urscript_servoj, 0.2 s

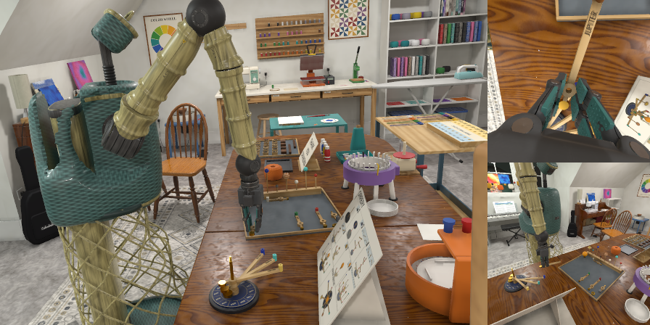R joints 146 23 -20 135 -46 -7 -44, 464 -428 900, 1 1 -100, 87 -50 0, 21. Torso joints 679. Base. Camera 132 -1646 1560, 24 92 -32, 96 -27 -8
servoj([2.5436, 0.3951, -0.3529, 2.3507, -0.8032, -0.1279, -0.7676])
rq_move(208)
set_torso([0.679])
set_base([0.000, 0.000, 0.0000])

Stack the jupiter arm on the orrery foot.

servoj([2.6264, 0.4477, -0.4627, 2.3739, -0.8192, -0.1542, -0.7973])
rq_move(254)
set_base([0.000, 0.000, 0.0001])
